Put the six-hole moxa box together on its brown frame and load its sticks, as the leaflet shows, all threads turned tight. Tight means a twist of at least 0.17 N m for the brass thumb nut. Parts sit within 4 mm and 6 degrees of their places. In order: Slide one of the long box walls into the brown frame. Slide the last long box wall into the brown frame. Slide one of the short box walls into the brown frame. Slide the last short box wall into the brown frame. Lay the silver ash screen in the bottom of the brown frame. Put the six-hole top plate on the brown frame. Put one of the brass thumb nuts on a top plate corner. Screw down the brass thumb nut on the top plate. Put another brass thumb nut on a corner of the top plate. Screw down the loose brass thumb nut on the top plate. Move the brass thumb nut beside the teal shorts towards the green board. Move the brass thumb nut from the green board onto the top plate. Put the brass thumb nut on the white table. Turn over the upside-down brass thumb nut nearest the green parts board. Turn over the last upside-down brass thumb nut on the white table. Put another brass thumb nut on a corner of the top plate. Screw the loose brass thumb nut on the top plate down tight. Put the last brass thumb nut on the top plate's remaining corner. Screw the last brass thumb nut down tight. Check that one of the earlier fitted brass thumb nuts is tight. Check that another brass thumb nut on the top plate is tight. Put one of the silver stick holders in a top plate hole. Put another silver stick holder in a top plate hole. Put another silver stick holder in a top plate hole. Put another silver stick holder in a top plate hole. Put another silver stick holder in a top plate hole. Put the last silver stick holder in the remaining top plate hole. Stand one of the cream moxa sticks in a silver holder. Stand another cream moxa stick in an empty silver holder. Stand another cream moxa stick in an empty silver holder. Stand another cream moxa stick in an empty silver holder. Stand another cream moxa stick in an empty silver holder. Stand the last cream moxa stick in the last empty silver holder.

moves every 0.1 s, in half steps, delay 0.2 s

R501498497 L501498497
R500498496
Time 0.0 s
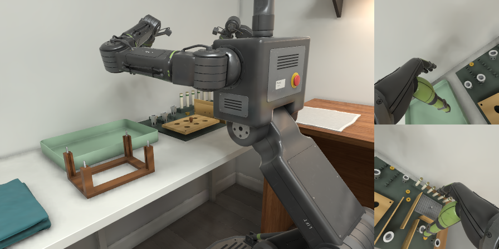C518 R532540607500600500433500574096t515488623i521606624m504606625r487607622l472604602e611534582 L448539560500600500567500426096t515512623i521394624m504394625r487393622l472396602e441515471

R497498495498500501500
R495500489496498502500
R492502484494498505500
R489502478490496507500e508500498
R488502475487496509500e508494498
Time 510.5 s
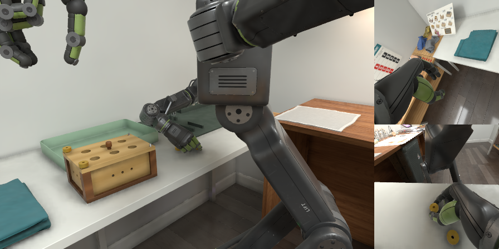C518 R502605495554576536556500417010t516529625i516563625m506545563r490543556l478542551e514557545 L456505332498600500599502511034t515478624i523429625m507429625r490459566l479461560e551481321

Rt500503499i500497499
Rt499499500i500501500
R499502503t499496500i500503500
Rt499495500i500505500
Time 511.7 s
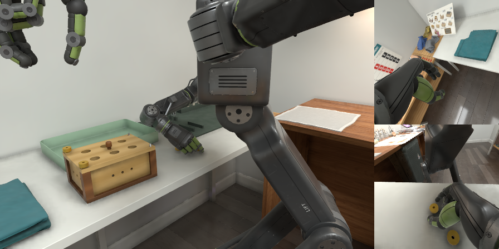C518 R502606495554576536556500417026t516518624i515575625m506544573r490541564l478540557e513557545 L456505332498600500599502511034t515478624i523429625m507429625r490459566l479461560e551482321

R499474503494500510500t501513498i502489499m500500497r500500497e495470527
R502466504487500520500i501492499m500500497r500500497l501500497e509460540
R504464505481500525500t499492501i499506501m500500502r500500502l500500502e523460542
R505466506480500528500t499489502r500500502
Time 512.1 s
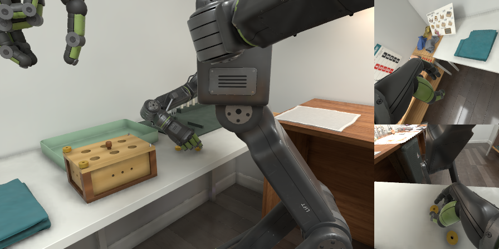C518 R502602495550580534556501417009t516530623i516566624m506543571r490540563l479539557e512553548 L455505332498600500599502511034t515478624i523429625m507429625r490459566l479461560e551481321

R505468506480502528500
R505474506478500528500m500500502r500500502l500500502
R504480505478500528500
R504488505478500528500
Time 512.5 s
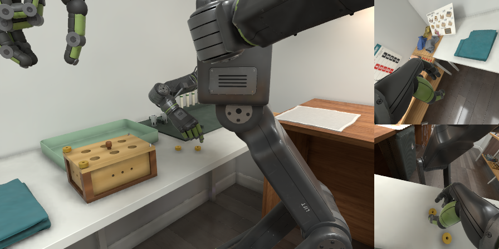C518 R503595495528594519556500417022t515521624i515573625m507543573r490540565l479539559e521543559 L456505333498600500599502511034t515478624i523429625m507429625r490459566l479461560e551481321

R505494506481500529500
R505498506482500527500
R504498505484500521500
R502498504488500517500
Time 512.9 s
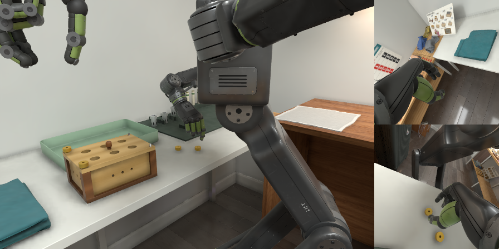C518 R503593495509599507556501417023t515520624i515573625m507543574r490540566l479539560e530537564 L456505333498600500599502511034t515478624i523429625m507429625r490459566l479461560e551481321

R499498503494500510500
R498500501
hold
hold
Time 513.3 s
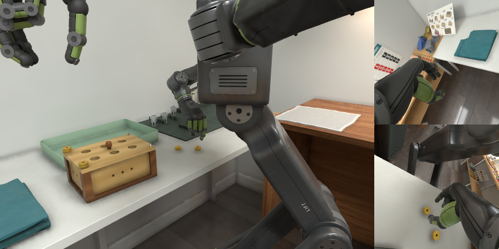C518 R503593496498600500556501417023t515520624i515573625m507543574r490540566l479539560e536531567 L456505333498600500599502511034t515478624i523429625m507429625r490459566l479461560e551481321

hold
Rt500497501i501504501m499500504
Rt500488502i501512502m499503520
Rt500478501i504522501m498523542
Rt501476499i505525499m500555544
Rt501483498i506517498m501552528
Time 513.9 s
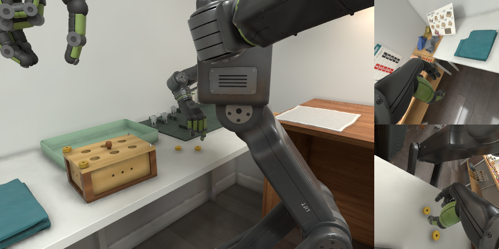C518 R503593496499600500556501417030t515516626i516578626m506543582r490540566l479539560e536531567 L456505333498600500599502511034t515478624i523429625m507429625r490459566l479461560e551481321

Rt500488497i505508498m502534507
Rt500494498i503504498m501516499
Ri501503499m500509499
Ri500501500
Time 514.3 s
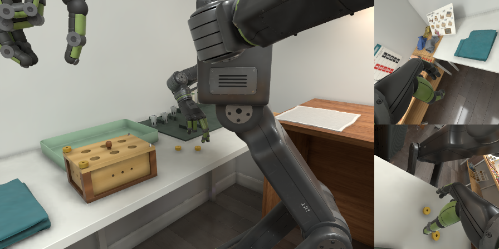C518 R503593496499600500556501417094t515491624i522603625m506597626r490540566l479539560e536531567 L456505333498600500599502511034t515478624i523429625m507429625r490459566l479461560e551481321

hold
Ri501500500
Ri500501500
Rt500506501i500497500m500496500
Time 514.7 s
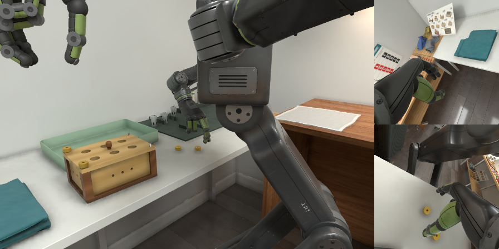C518 R503593496499600500556501417096t515488623i524605624m506606625r490540566l479539560e536531567 L456505333498600500599502511034t515478624i523429625m507429625r490459566l479461560e551481321

R500500500500496500500t500517501i500485501m500487500
R499500503499490498500t500516501m500487500
R499508503499482498500t500513500i500488500m500487500
R498520501500478500500t499514500i500488500m500488500
R498528501500480500500t499515500i500488500m500488500
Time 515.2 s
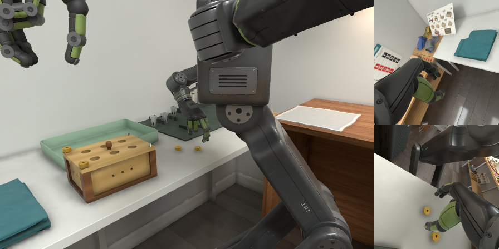C518 R503593496499600500560500420074t516504624i524591625m506594625r490540566l479539560e536532567 L456505333498600500599502511034t515478624i523429625m507429625r490459566l479461560e551481321

R500526500500484500500t500513500i500488500m500488500
R501516502t500503500i500495500m500489500
Rt500502500i500495500m500495500
Rt500502500i500496500m500496500
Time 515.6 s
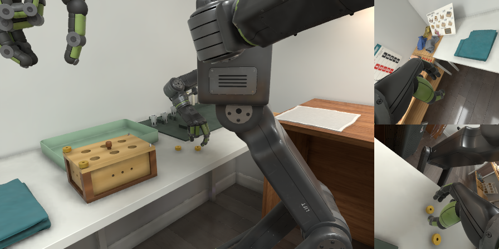C518 R503599496499600500571501429042t515520624i524576625m506576625r490540566l479539560e532537564 L456505333498600500599502511034t515478624i523429625m507429625r490459566l479461560e551481321

R498500501i500497500m500499500r500500499l500500499
Rm500498500r499500500l501500500
R498508501t500504500i500497500m500498500r500500499l500500499
R498520501t500500501i500499500m500499500r500500501l501500500
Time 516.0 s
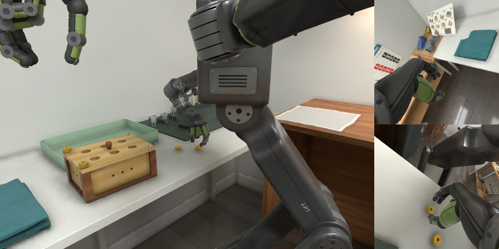C518 R503599496499600500571501429037t515521624i524573625m506573625r490540566l479539559e532537564 L456505333498600500599502511034t515478624i523429625m507429625r490459566l479461560e551481321

R498528501t500499500
R498528501i500501500
R498520501i500501500
hold
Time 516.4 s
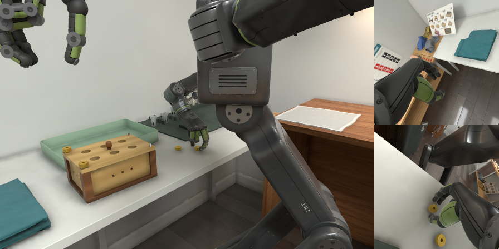C518 R503604496499600500570501429035t515522625i524571625m506572625r490540566l479539559e532539563 L456505333498600500599502511034t515478624i523429625m507429625r490459566l479461560e551481321

Rt500504500i500496500m500497500
Rt500505500i500495500m500496500
Ri500495500m500496500
Rt500505500i500494500m500496500
Rt500505500i500495500m500496500
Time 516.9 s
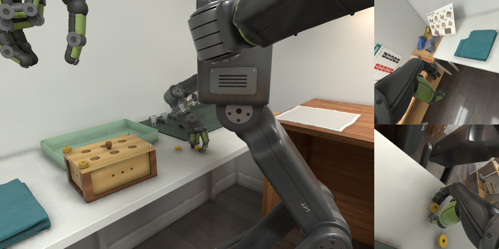C518 R503605496499600500571501429031t515523624i524570626m506570625r490540567l479539559e532540563 L456505333498600500599502511034t515478624i523429625m507429625r490459566l479461560e551481321

Rt500505500i500494500m500496500
Rt500505500i500494500m501496500
Rt500505500i500494500m501496500
Rt500501499i500499499m500495500
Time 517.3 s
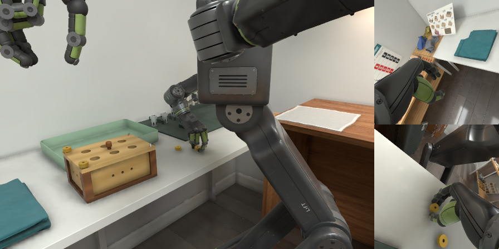C518 R503605496499600500571501429022t515527625i524564626m506565625r490540567l479539559e532540563 L456505333498600500599502511034t515478624i523429625m507429625r490459566l479461560e551481321

Rt500507498i499496498m500498499r500500499
Rt501514496i498493498m499496498r500500497l500500498
Rt502521494i498489497m499493496
Rr500500497l500500497
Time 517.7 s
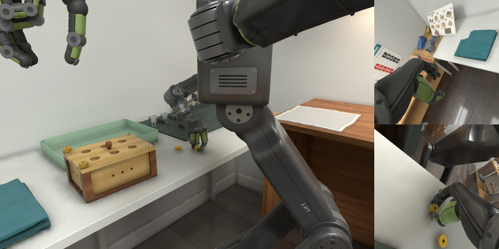C518 R503605496499600500571501429019t515528624i524562625m506562625r490540566l479539559e532540563 L456505332498600500599502511034t515478624i523429625m507429625r490459566l479461560e551481321

Rm500492497r500500497
Rr500500497l501500498
Rm500493497r500500497l501501498
hold
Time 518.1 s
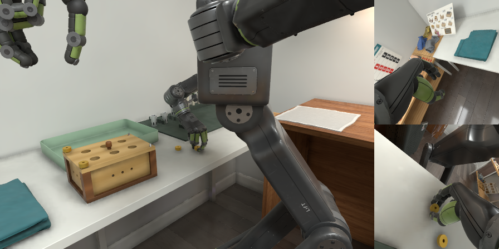C518 R503605496499600500571500429017t514530624i524561626m506561625r490540563l479539556e532540563 L456505332498600500599502511034t515478624i523429625m507429625r490459566l479461560e551481321

R499500503r500500497l500500498
R497486499500498500500
R493468495500496500500t503519494r500501498l500500498
R477456476500490500500
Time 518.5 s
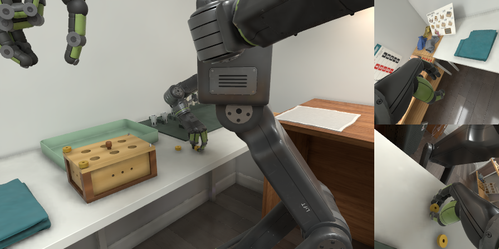C518 R503605496499600500571500429017t514530624i524561626m506562625r490540560l479540554e532540563 L456505333498600500599502511034t515478624i523429625m507429625r490459566l479461560e551481321

R461450452500482500500
R449450438500474500500i498489496r499501499l500501499
R446452435500472500500
R447454433499474498500
